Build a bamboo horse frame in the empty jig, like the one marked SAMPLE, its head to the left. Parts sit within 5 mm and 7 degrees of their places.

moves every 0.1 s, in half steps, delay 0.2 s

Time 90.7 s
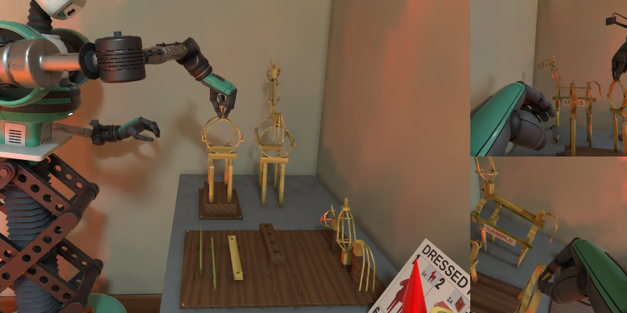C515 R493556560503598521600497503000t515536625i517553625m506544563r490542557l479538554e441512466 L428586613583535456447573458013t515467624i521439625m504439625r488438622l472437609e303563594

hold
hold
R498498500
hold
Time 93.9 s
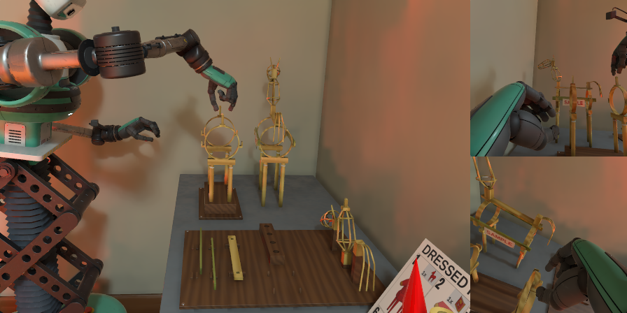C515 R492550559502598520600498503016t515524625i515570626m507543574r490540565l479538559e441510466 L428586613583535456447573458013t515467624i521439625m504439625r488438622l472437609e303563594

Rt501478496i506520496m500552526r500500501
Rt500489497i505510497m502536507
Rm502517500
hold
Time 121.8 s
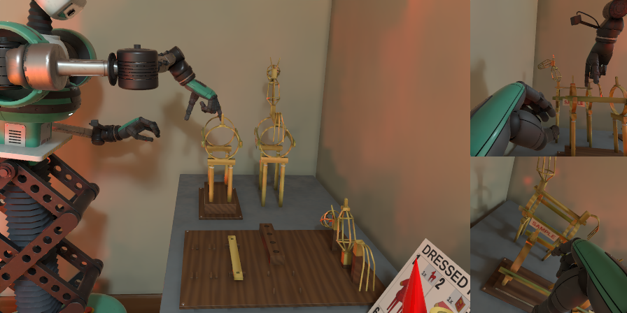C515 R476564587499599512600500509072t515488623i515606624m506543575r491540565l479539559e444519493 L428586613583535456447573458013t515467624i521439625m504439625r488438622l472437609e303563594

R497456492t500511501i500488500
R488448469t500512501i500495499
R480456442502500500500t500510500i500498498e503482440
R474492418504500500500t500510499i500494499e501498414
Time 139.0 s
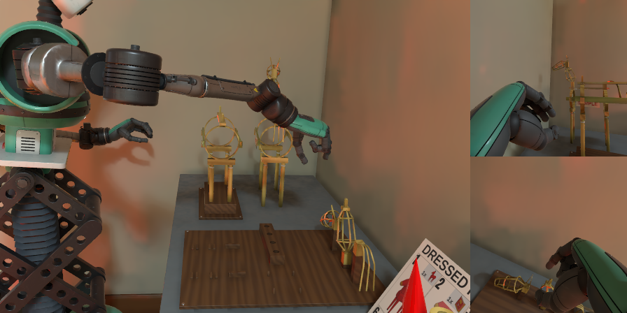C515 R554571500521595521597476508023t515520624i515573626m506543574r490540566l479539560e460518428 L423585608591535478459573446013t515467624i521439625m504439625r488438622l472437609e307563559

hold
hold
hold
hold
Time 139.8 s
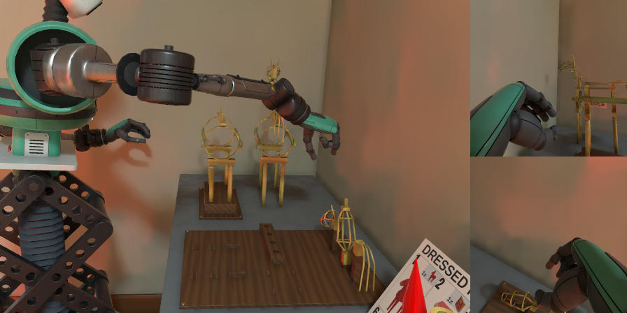C515 R560571508520595522596476515023t515520624i515573626m506543574r490540566l479539560e471518430 L422586607592535484462573443013t515467624i521439625m504439625r488438622l472437609e310563550

R524536430497504508500 L510492495500512498500
R527544418497504508500 L512492495500512500500
R529548412497506508500 L513492493500510500500
R529546412497506508500e496506494 L510492495500510500500
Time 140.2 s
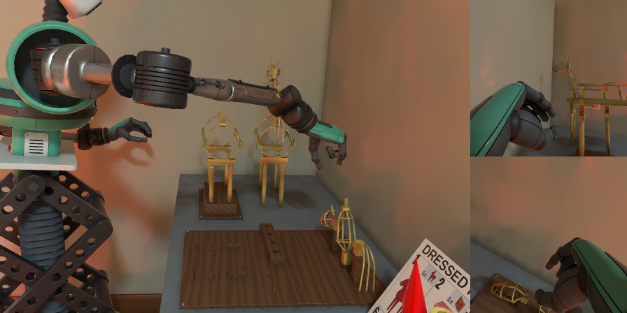C515 R563577498517596520597480513022t515521624i515573626m506543574r490540566l479539560e469520427 L424584606591535478459574446013t515467624i521439625m504439625r488438622l472437609e309564555

R527546414497506510500e500506500 L510492495500510498500
R529546412495506510500e502510504 L510490495500512498500
R527550414495506510500e507516511 L510490495498512500500
R526554422497504508500 L510492495500512500500
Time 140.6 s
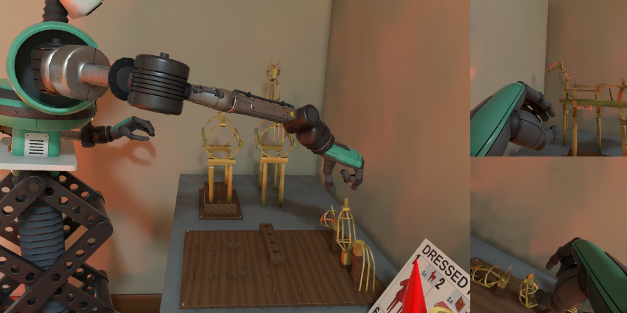C515 R569586480512598518599487509022t515521624i515573626m506543574r490540566l479539560e468521426 L426583604589534471455574449013t515467624i521439625m504439625r488438622l472437609e308565560

R523558434498504506500 L510492495500510498500
R516566451498504504500 L510494495500510498500e507510515
R510566469 L510492495498510500500e511512513
R505560482498502500500 L510492495500512500500e509512515
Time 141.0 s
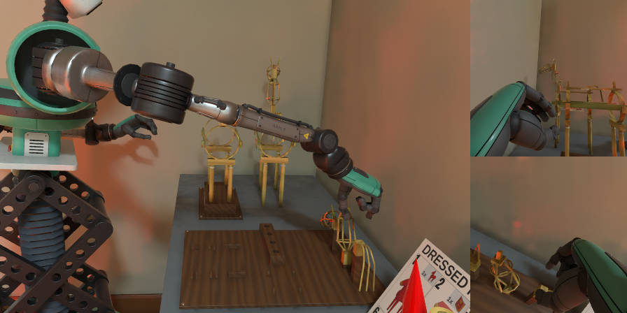C515 R574598464506599516600493506022t515521624i515573626m506543574r490540566l479539560e470526429 L428581603587534464452574453013t515467624i521439625m504439625r488438622l472437609e308565566

R503550492 L510492495500510500500e509510517
R502530498 L506496498500506500500e505506510
hold
hold
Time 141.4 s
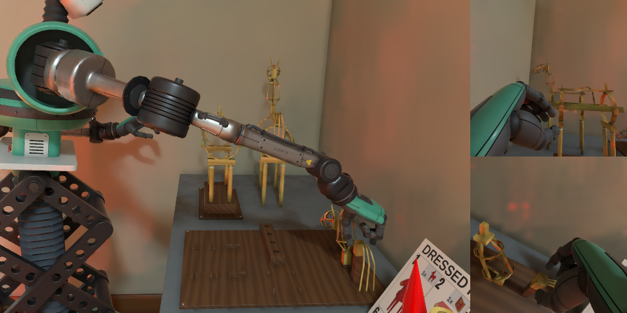C515 R575610459505599515600494505022t515521624i515573626m506543574r490540566l479539560e472532434 L430580601584533457448574457013t515467624i521439625m504439625r488438622l472437609e310567569

R498498500
hold
hold
hold
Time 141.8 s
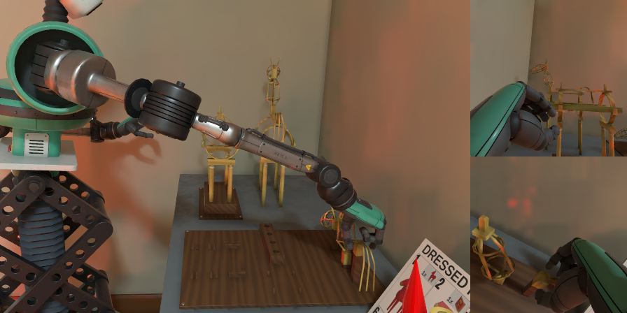C515 R575612459505599514600494505022t515521624i515573626m506543574r490540566l479539560e472533434 L431579601584533456448574457013t515467624i521439625m504439625r488438622l472437609e310568570

hold
R502498500
R502498502
hold
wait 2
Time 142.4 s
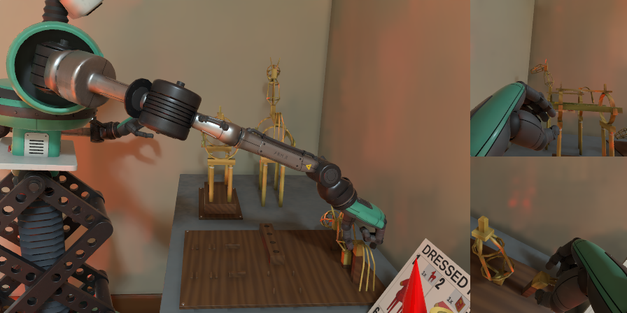C515 R575611460505599514600494505022t515521624i515573626m506543574r490540566l479539560e472533435 L431579601584533456448574457013t515467624i521439625m504439625r488438622l472437609e310568570

R498486500
R498470502
R498456502
R496454504
R496468502
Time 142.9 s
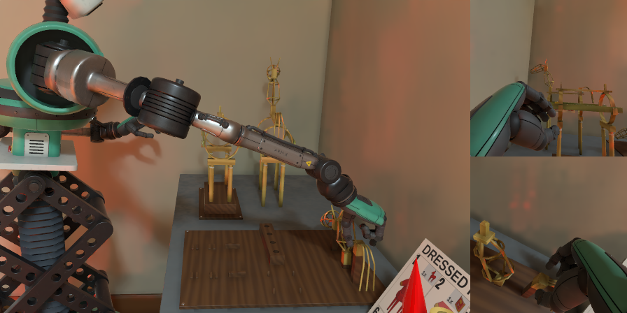C515 R575609460505599514600494505022t515521624i515573626m506543574r490540566l479539560e472532433 L431579601584533456448574457013t515467624i521439625m504439625r488438622l472437609e310568570

hold
hold
R500500502
hold
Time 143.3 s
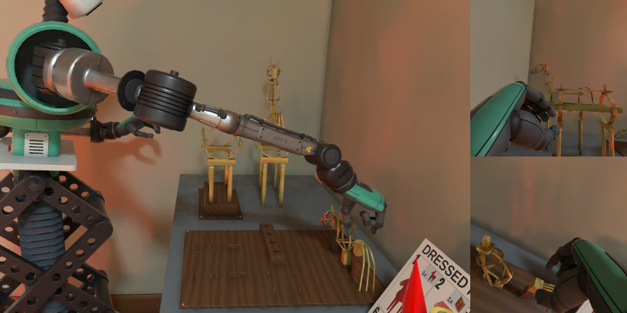C515 R575602460505599514600494505022t515521624i515573626m506543574r490540566l479539560e471528430 L431579601584533456448574457013t515467624i521439625m504439625r488438622l472437609e310568570

hold
R498518500502498502500
R498538500
R498548500
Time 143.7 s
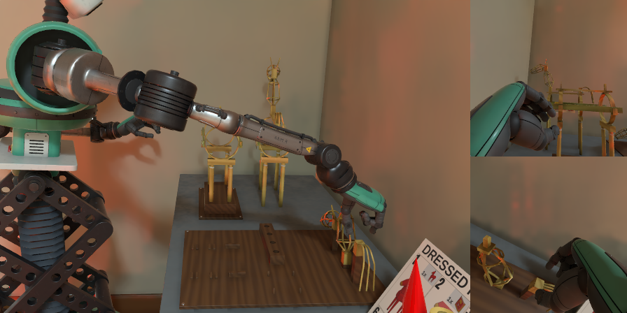C515 R575603461505599514600494505022t515521624i515573626m506543574r490540566l479539560e471528430 L431579601584533456448574457013t515467624i521439625m504439625r488438622l472437609e310568570

R500544500
R500528498
hold
hold
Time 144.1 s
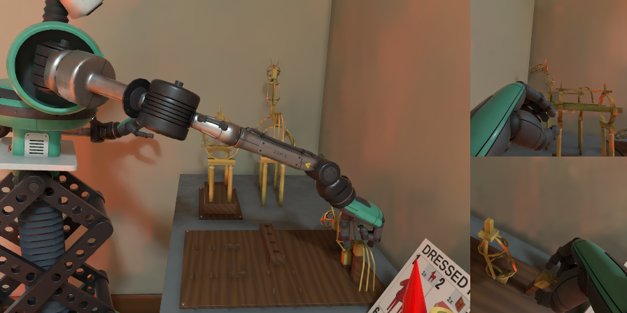C515 R574612460504599515600495506022t515521624i515573626m506543574r490540566l479539560e471533433 L431579601584533456448574457013t515467624i521439625m504439625r488438622l472437609e310568570

hold
Rt500505500i500494500
hold
Rt500505500i500494500
Rt500504500i500494500
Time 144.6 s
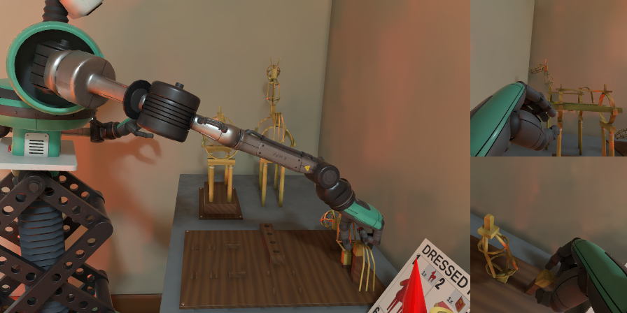C515 R574612460504599515600495506018t515523624i515570626m506543574r490540566l479539560e471534434 L431579601584533456448574457013t515467624i521439625m504439625r488438622l472437609e310568570

Rt500504500i500494500
Rt500504500i500493500
Rt500504500i501493500
Rt500504500i500499499
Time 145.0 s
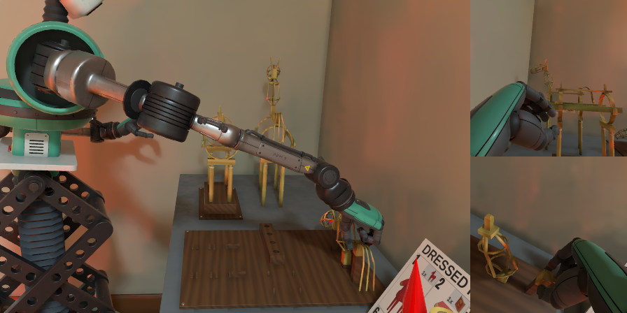C515 R574612460504599515600495506009t515529624i516563626m506543574r490540566l479539560e471534434 L431579601584533456448574457013t515467624i521439625m504439625r488438622l472437609e310568570

Rt500505500
Rt500502499i501492498
Rt500506498i502486497m500500499r500500498l500501499
Rt501511496i503481495m500500497r500500497l501500497
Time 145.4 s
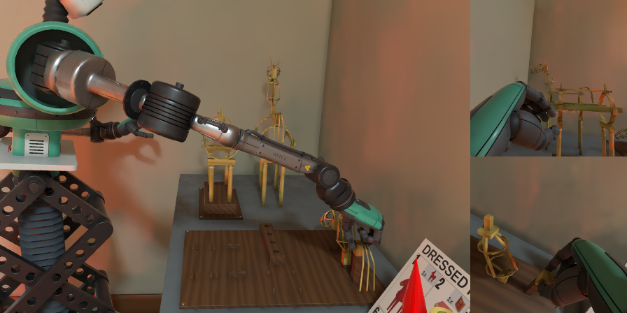C515 R574612460504599515600495506006t515532625i515562626m506544574r490540566l479539560e472534434 L431579601584533456448574457013t515467624i521439625m504439625r488438622l472437609e310568570

R498490502t501513496i503481494r500500497l501501497
R498474502t501514496m500500497r500500497
R498460500t501513496m500500497r500500497l501500498e497474486
R498454500m500500497r500500497l500500498e497472486
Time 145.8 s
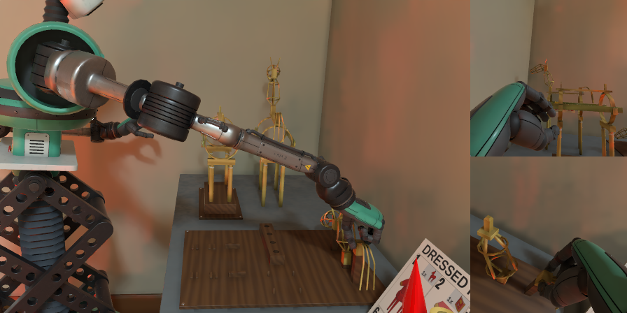C515 R574611461504599515600495506004t515532624i516560627m506544571r490540563l479540557e471533434 L431579601584533456448574457013t515467624i521439625m504439625r488438622l472437609e310568570

R498462500m500500497r500500497l500500498
hold
R500496500i502484494m500500497r500501497l500501498
hold
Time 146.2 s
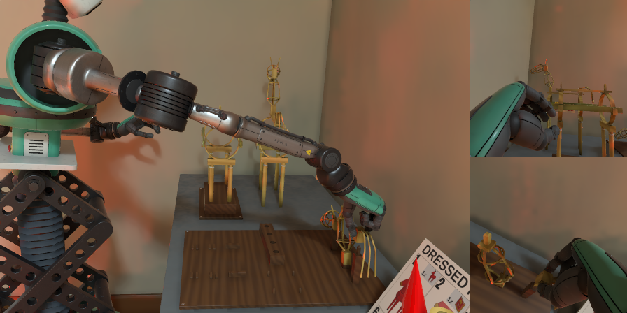C515 R574604460504599515600495506005t515531624i516559626m507544567r491540560l479540554e471529431 L431579601584533456448574457013t515467624i521439625m504439625r488438622l472437609e310568570

R500498500m500500497l500501498
Rl501499500
hold
hold
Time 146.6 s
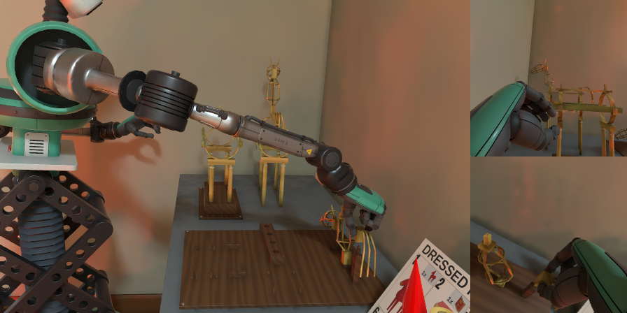C515 R574603460504599515600495506005t515531624i516558626m507544564r491541557l479541552e471529431 L431579601584533456448574457013t515467624i521439625m504439625r488438622l472437609e310568570

Rl501499501
hold
Rl501499501
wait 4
R493482508
R487464517
R469454538
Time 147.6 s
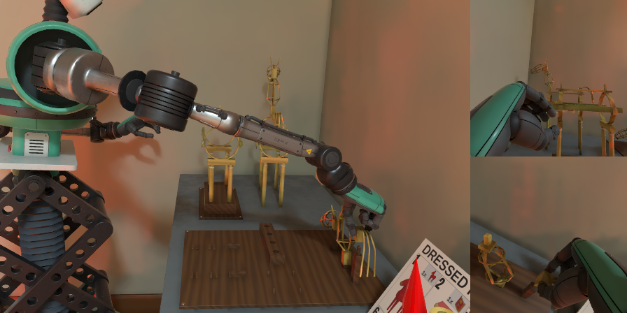C515 R574603461504599515600495506005t515531624i516558626m507544564r491541557l480539554e471529431 L431579601584533456448574457013t515467624i521439625m504439625r488438622l472437609e310568570

R451456558
R438456573
R434456577
R434456579498500502500e487478483
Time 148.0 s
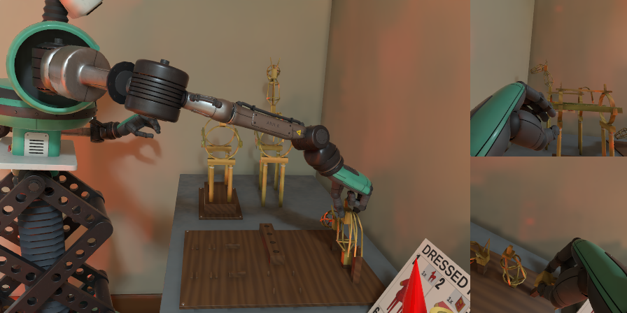C515 R567594469505599515600494506005t515531624i516558626m507544564r491541557l480539554e468524425 L431579601584533456448574457013t515467624i521439625m504439625r488438622l472437609e310568570

R433456581e491480489
R433454581e494482494
R432456579
R431454581498498502500
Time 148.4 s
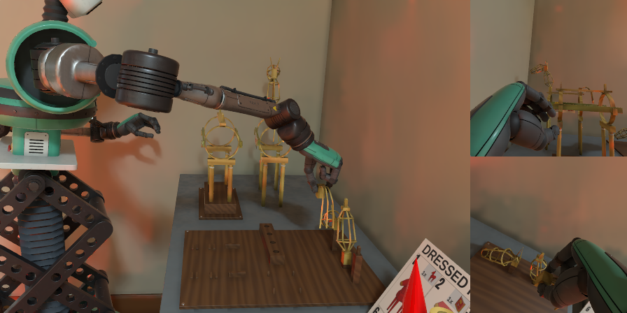C515 R553585485505599514600494505005t515531624i516558626m507544564r491541557l480539554e465520421 L431579601584533456448574457013t515467624i521439625m504439625r488438622l472437609e310567570

R433454581
R433454581
R433456581e520482528
R431456581498498502500e522478532
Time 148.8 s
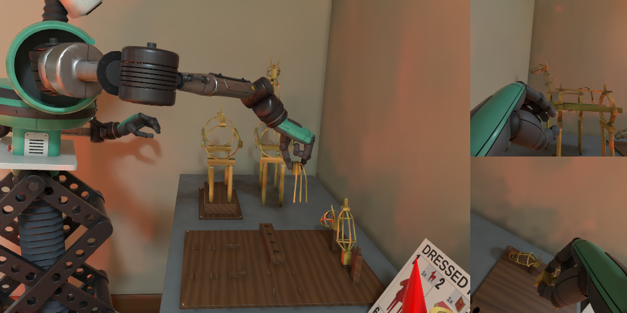C515 R540576501505599513600494506005t515531624i516558626m507544564r491541557l480539554e465517421 L431579601584533456448574457013t515467624i521439625m504439625r488438622l472437609e310568570

R434456579e525480540
R434454579e525480542
R434454579e526476550
R434454579498500500500e528476558
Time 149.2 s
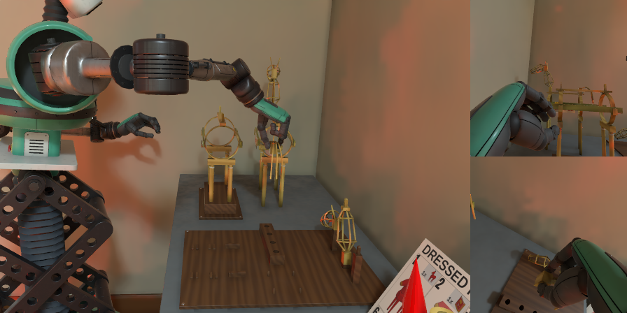C515 R526567517504599512600495507005t515531624i516558626m507544564r491541557l480539554e469514427 L431579601584533456448574457013t515467624i521439625m504439625r488438622l472437609e310567570

R433454581e527474566
R431456581498500502500e525472570
R432452579e520470574
R432456577498498502500e516468577
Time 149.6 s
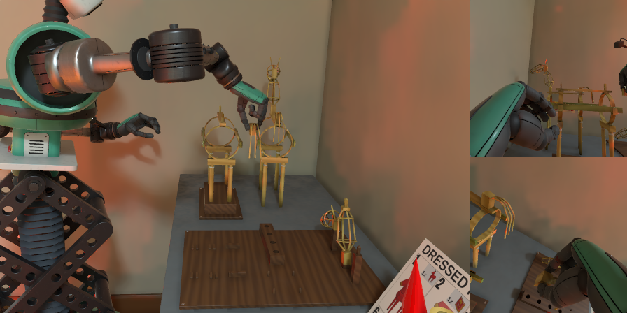C515 R513558534505599511600494506005t515531624i516558626m507544564r491541557l480539554e475509438 L431579601584533456448574457013t515467624i521439625m504439625r488438622l472437609e310568570

R434456579e512466579
R438456575
R443464568
R458490549
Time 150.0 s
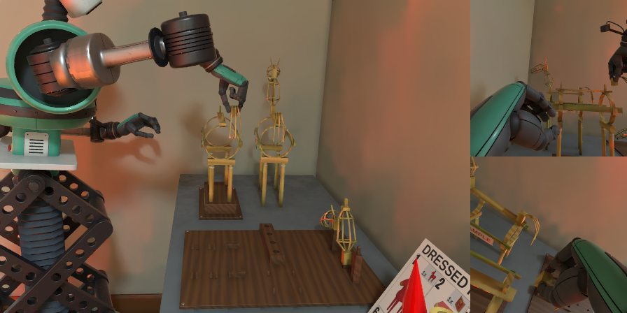C515 R499548550504599511600495507005t515531624i516558626m507544564r491541557l480539554e478502454 L431579601584533456448574457013t515467624i521439625m504439625r488438622l472437609e310567570

R474516530
R489522513
R498508504500500500500
hold
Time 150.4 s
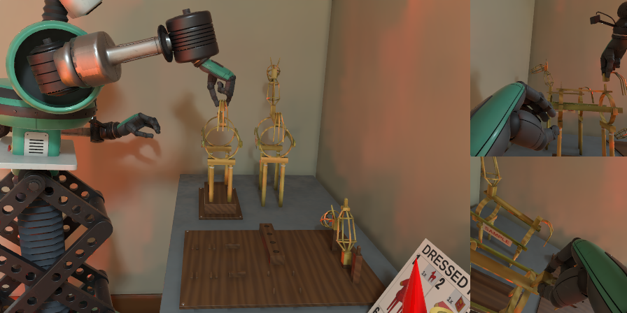C515 R491548559504599510600495507005t515531624i516558626m507544564r491541557l480539554e479500466 L431579601584533456448574457013t515467624i521439625m504439625r488438622l472437609e310567570

hold
R504498500498502498500
R508498501496504496500
hold
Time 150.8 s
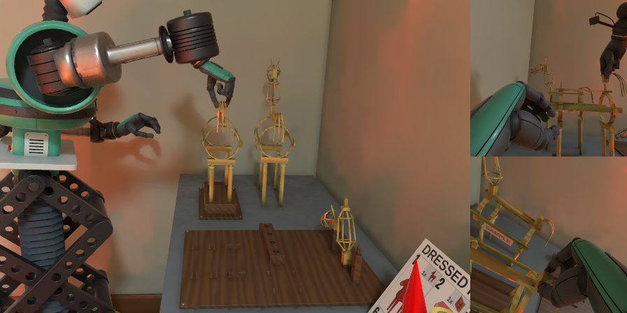C515 R491548559504599510600495507005t515531624i516558626m507544564r491541557l480539554e479500467 L431579601584533456448574457013t515467624i521439625m504439625r488438622l472437609e310567570

R502498500
hold
hold
hold
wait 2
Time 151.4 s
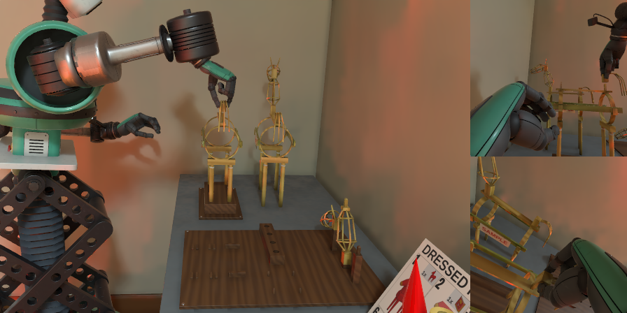C515 R492548559506599509600493505005t515531624i516558626m507544564r491541557l480539554e479500468 L431579601584533456448574457013t515467624i521439625m504439625r488438622l472437609e310567570

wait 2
R500506500
R500512500
R500518500
R498518500
R498522500
R500526500
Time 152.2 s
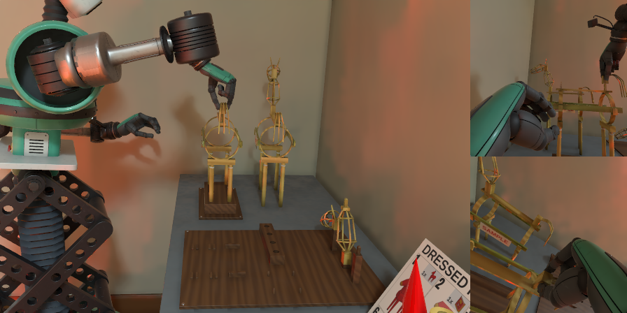C515 R492550559506599509600493505005t515531624i516558626m507544564r491541557l480539554e479501468 L431579601584533456448574457013t515467624i521439625m504439625r488438622l472437609e310567570

R502526498e502506496
R500520498502500500500e500502498
R500512500
R500502500502500500500
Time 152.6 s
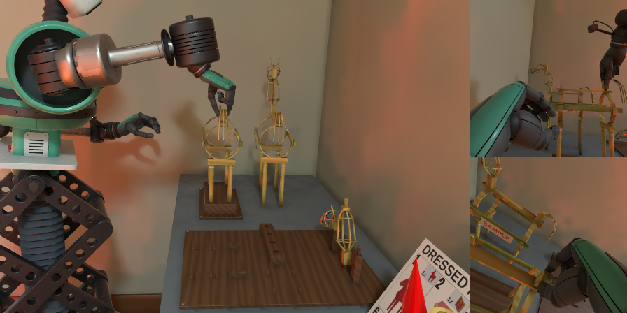C515 R492555559506599509600493506005t515531624i516558626m507544564r491541557l480539554e480503468 L431579601584533456448574457013t515467624i521439625m504439625r488438622l472437609e310568570

hold
hold
hold
R500500500t501511497i502488496l500499501
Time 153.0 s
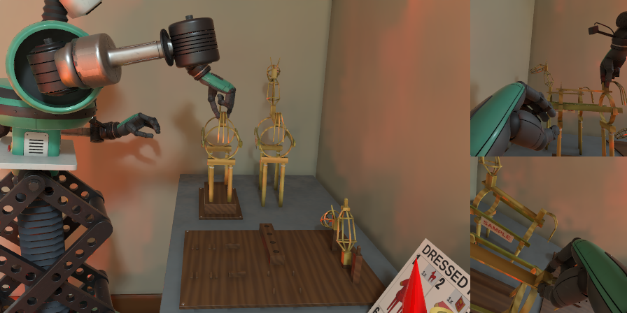C515 R492556559506599510600493505005t515531624i516558626m507544564r491541557l480539554e480503468 L431579601584533456448574457013t515467624i521439625m504439625r488438622l472437609e310567570

R500498500t500504499i500496499l500500501
Rt500499500i500501500l500501500
R500496500t500499500i500501500l500501500
R500478498t500498500i500501500
R504456494t500498500i500502500
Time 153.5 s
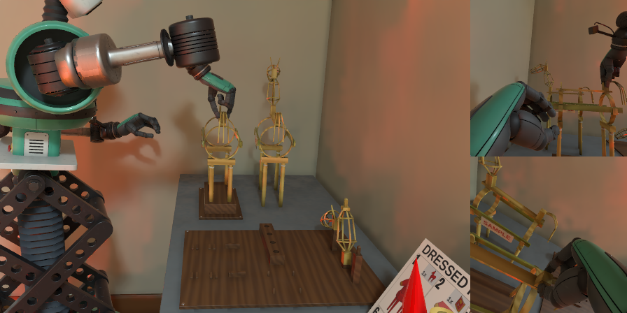C515 R492556559506599510600494505007t515530624i515560626m507544564r491541557l479539554e480503468 L431579601584533456448574457013t515467624i521439625m504439625r488438622l472437609e310568570

R522444480502500498500t500495500i499507499m500500502r500500501l501500501
R541448461t500492500i499511499r500500503l500500503
R561480443504500500500t500494500i499508499m500499506r500499503l500500503e493498431
R574514432504500500500t500498500i500504500r499501505l500500503
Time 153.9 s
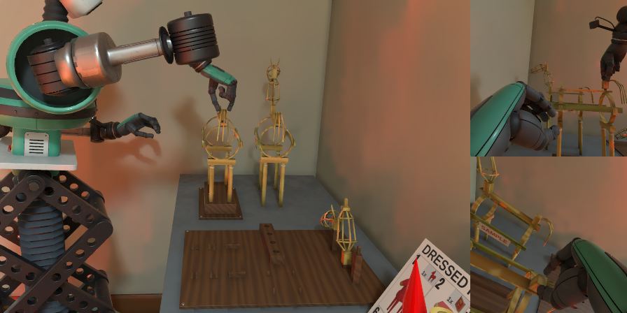C515 R494549557507599510600493505011t515527625i515563626m507544564r491541558l479539554e479501465 L431579601584533456448574457013t515467624i521439625m504439625r488438622l472437609e310567570

R580536428504500498500t500502500m500500506r499501504l500500503
R580540428504500498500t500502500m500501505r499500503
R578540428506500498500r500500502
R576542428e481528432
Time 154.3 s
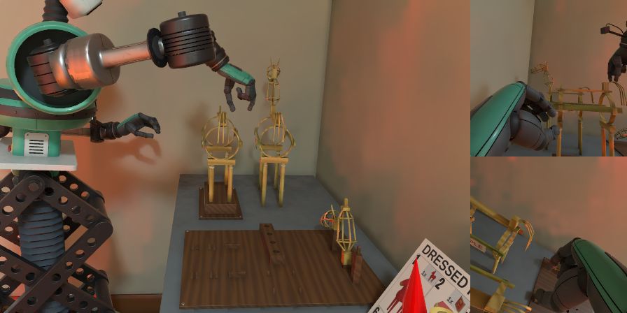C515 R508549545507599513600492505020t515522625i515571625m507543570r490541563l479539558e478503451 L431579601584533456448574457013t515467624i521439625m504439625r488438622l472437609e310568570

R578542428504500498500i500499500r500500502e479524438
R578540428504500498500e480520450
R580540428506500496500r500499501
R578540428
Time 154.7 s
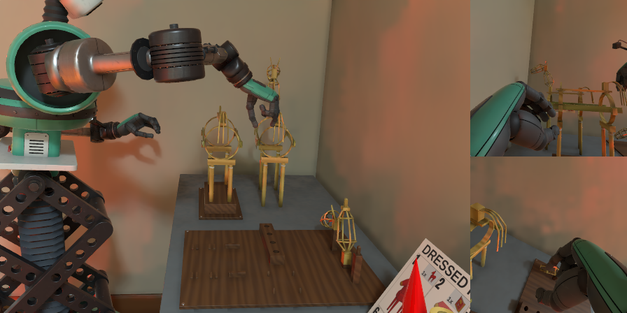C515 R524558530507598516600492505019t515523625i515571626m507544574r490541565l478539559e474510437 L431579601584533456448574457013t515467624i521439625m504439625r488438622l472437609e310568570

R578540428504500498500
R578540430506500498500
R578540430
R578540428504500498500e495512490
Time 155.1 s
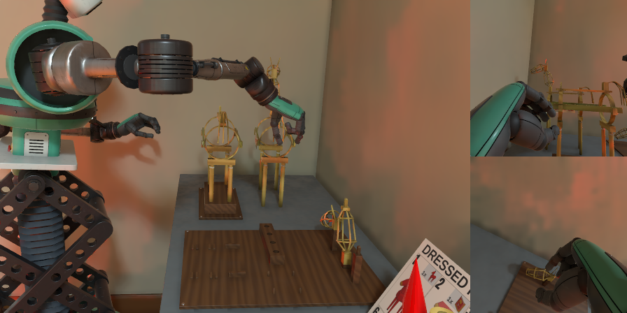C515 R540566516508598519599491506019t515523625i515570626m507544574r490540566l478539559e470514429 L431579601584533456448574457013t515467624i521439625m504439625r488438622l472437609e310567570

R578540428506500498500e498512496
R576540430506500496500e500514500
R571542433e507516511
R565552441504500498500e509518517
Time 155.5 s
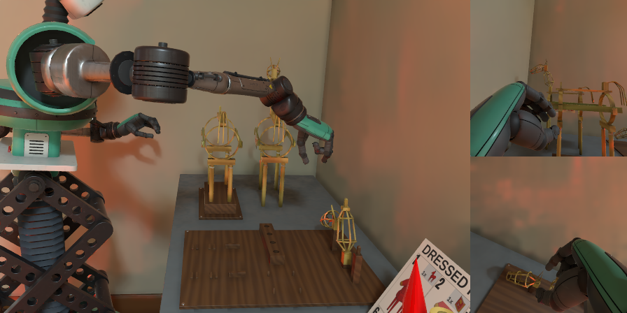C515 R556575501508597522599491506019t515523625i515570626m507544574r490540566l478539559e469518427 L431580601584533456448574457013t515467624i521439625m504439625r488438622l472437609e310568570

R550562456
R534568471502502498500
R519566485
R508556495
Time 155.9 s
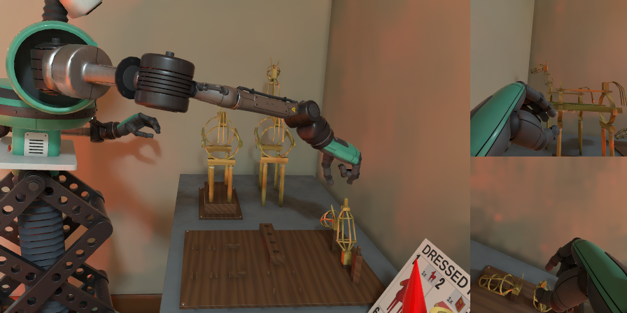C515 R569585489509596525599490506019t515523625i515570626m507544574r490540566l478539559e471521430 L431579601584533456448574457013t515467624i521439625m504439625r488438622l472437609e310567570

R502532500
R500512502
hold
hold
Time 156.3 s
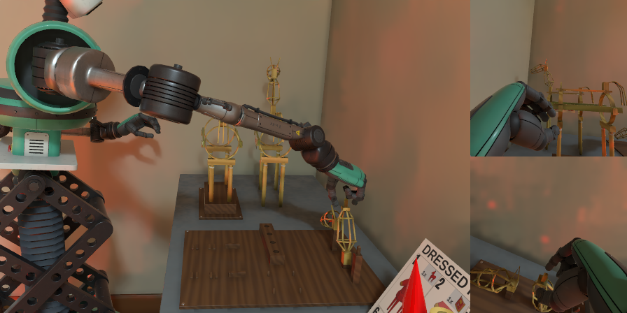C515 R571597487509596526599489505019t515523625i515570626m507544574r490540566l478539559e472526433 L431579601584533456448574457013t515467624i521439625m504439625r488438622l472437609e310568570

hold
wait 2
R500498502
hold
hold
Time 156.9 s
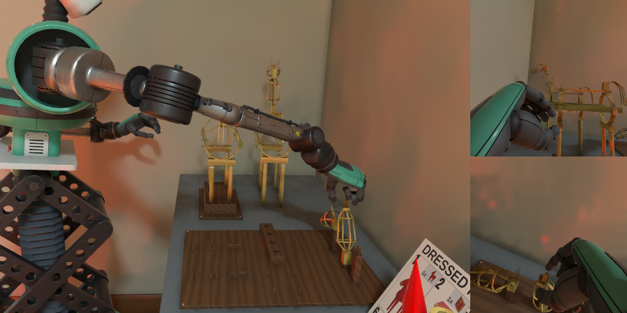C515 R571597487510596525599489505019t515523625i515570626m507544574r490540566l478539559e472526433 L431579601584533456448574457013t515467624i521439625m504439625r488438622l472437609e310568570

hold
R502496500t500505500i500494500
R502496500500500498500
R502496500t500505500i500494500
Rt500505500i500494500
Rt500505500i501494500
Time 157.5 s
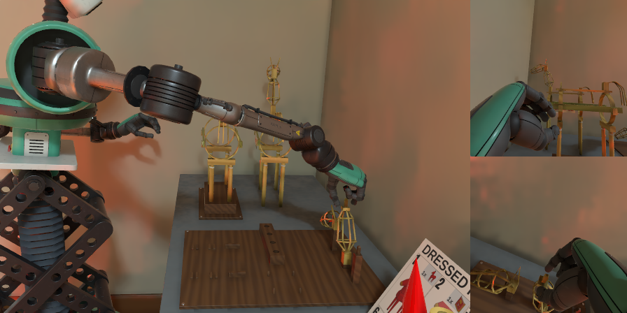C515 R572596487510596526599488505013t515527625i515566626m507544574r490540566l478539559e472526433 L431579601584533456448574457013t515467624i521439625m504439625r488438622l472437609e310568570

Rt500505500i501494500
Rt500505500i501494500
Rt500505500i501494500
Rt500505500i501494500
